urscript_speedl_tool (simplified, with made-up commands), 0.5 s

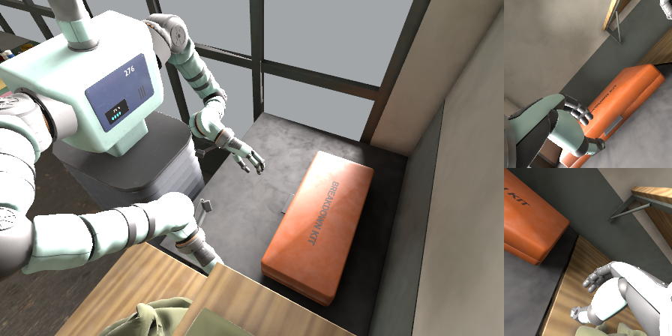R -107 671 225, 0 100 0, 67 0 -74, 36, tips 13 15 104, 18 64 105, 3 64 105. L -18 648 525, 39 90 -21, -79 44 42, 34, tips 12 -16 105, 18 -63 105, 4 -62 105. Base. Camera 1527, -3 77 64, 100 3 0

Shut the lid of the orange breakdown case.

right: speedl(in_tool([0.000, 0.000, 0.000, 0.00, 0.00, 0.00]), a=5)
right: rq_move(139)
right: set_thumb([0.000, 0.000, 0.000])
right: set_index([0.000, 0.000, 0.000])
right: set_middle([0.000, 0.000, 0.000])
left: speedl(in_tool([0.000, 0.003, -0.010, -0.04, 0.00, 0.00]), a=5)
left: rq_move(147)
left: set_thumb([0.000, 0.000, 0.000])
left: set_index([0.000, 0.000, 0.000])
left: set_middle([0.000, 0.000, 0.000])
set_base([0.000, 0.000, 0.000])
